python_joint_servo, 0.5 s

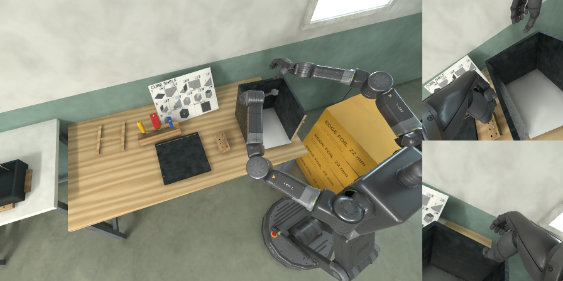R joints 104 14 -111 54 60 -45 79, 757 -110 1143, 39 13 -91, 90 -27 34, 47, tips 15 16 125, 21 78 125, 4 78 125, -12 78 122, -28 80 109. L joints 78 24 -55 65 63 -73 20, 651 120 1099, -5 -17 -98, -96 29 0, 0, tips 21 -45 83, 17 -51 125, 6 -43 75, -10 -40 66, -23 -39 60. Torso joints 360. Base. Camera 99 691 2033, 44 -25 -86, -52 -85 -2
right.servo_j([1.810, 0.246, -1.933, 0.939, 1.047, -0.791, 1.384])
right.gripper.move(0.047)
right.move_thumb(0.015, 0.016, 0.125)
right.move_index(0.021, 0.078, 0.125)
right.move_middle(0.004, 0.078, 0.125)
right.move_ring(-0.012, 0.078, 0.122)
right.move_little(-0.028, 0.080, 0.109)
left.servo_j([1.366, 0.411, -0.961, 1.139, 1.107, -1.278, 0.349])
left.gripper.move(0.000)
left.move_thumb(0.021, -0.045, 0.083)
left.move_index(0.017, -0.051, 0.125)
left.move_middle(0.006, -0.043, 0.075)
left.move_ring(-0.010, -0.040, 0.066)
left.move_little(-0.023, -0.039, 0.060)
torso.move(0.360)
base.move(0.000, 0.000, 0.000)

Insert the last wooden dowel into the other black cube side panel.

right.move_thumb(0.015, 0.017, 0.125)
right.move_ring(-0.012, 0.077, 0.122)
right.move_little(-0.027, 0.079, 0.109)
left.gripper.move(0.071)
left.move_thumb(0.015, 0.011, 0.123)
left.move_index(0.015, -0.106, 0.124)
left.move_little(-0.022, -0.039, 0.060)
